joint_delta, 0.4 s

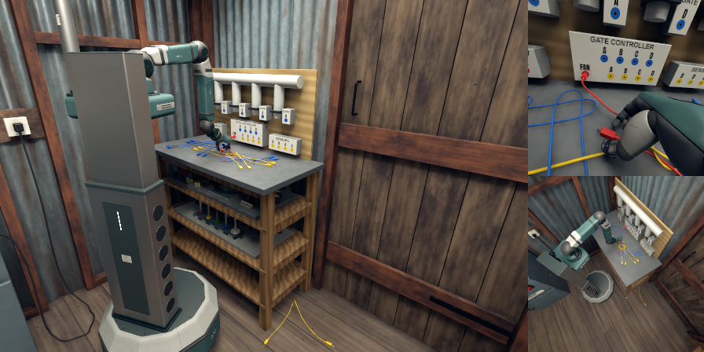R joints 14 73 107 -48 47, 591 -92 870, 42 36 -84, 65 -76 0, 16, tips 15 25 124, 15 69 125, 6 43 74. Torso joints 844. Base. Camera -915 -795 1325, 90 26 -35, 29 -96 1

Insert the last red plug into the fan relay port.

R498510490498502498t500502500i500498500m500500500 B500500500
